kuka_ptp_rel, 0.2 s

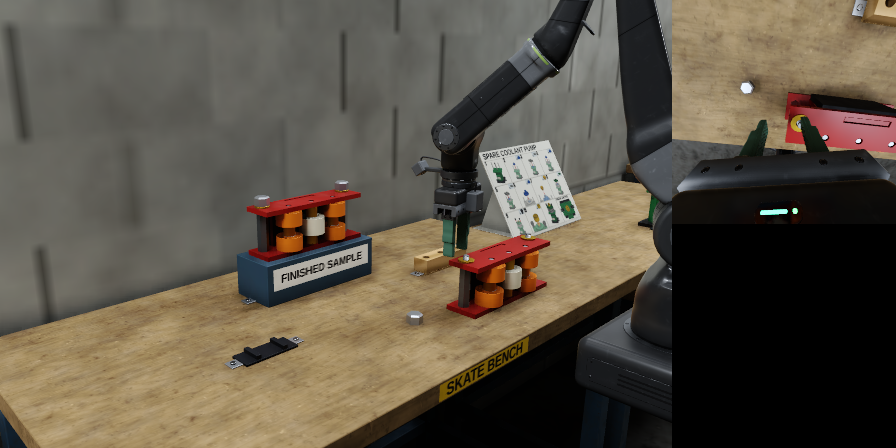R joints -22 28 105 0 47 10, 446 88 139, 0 0 -100, 21 -98 0, 47. Torso joints 510. Base. Camera -263 1031 504, 72 -64 -26, -67 -74 -1

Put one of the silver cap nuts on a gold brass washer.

PTP_REL {A1 -3.32, A2 2.21, A3 -1.90, A4 -0.11, A5 -0.32, A6 -5.93}
